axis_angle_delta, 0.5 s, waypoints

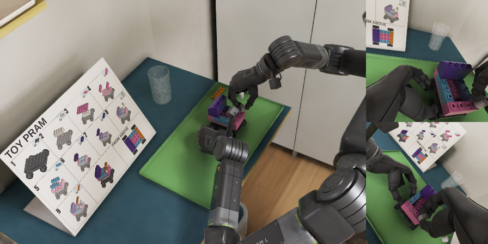R 433 -81 109, 2 2 -100, 91 40 3, 7, tips 15 33 124, 24 56 126, 6 55 125, -10 43 56, -22 42 51. L 466 -3 41, 9 -77 -64, -97 -20 11, 44, tips 16 -17 124, 24 -77 125, 7 -77 125, -10 -40 66, -21 -39 59. Base. Camera -26 767 1034, 44 -54 -71, -82 -57 -8

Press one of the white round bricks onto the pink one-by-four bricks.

right position: 0.1 0.1 -0.1; rotation: 0.52 0.85 0.09 0.3; gripper: 0.0; thumb: 0.2 1.3 -0.4; index: -0.2 -0.9 -0.4; middle: -0.1 -0.4 -0.2; ring: 0.0 0.0 0.0; little: 0.1 -0.1 0.1
left position: 0.0 0.0 -0.4; rotation: 0.92 -0.28 0.28 0.4; gripper: 4.4; thumb: -0.5 -0.1 0.0; ring: 0.0 0.0 -0.1; little: 0.0 0.0 0.0
base: 0.0 0.0 0.0
